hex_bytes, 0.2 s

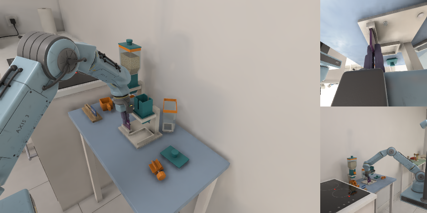R -123 504 647, 14 97 -18, 77 0 64, 3. Base. Camera 564, 3 55 84, 100 -6 0

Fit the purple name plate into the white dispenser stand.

7F87FC83F80C8AE7FDFFF800800800
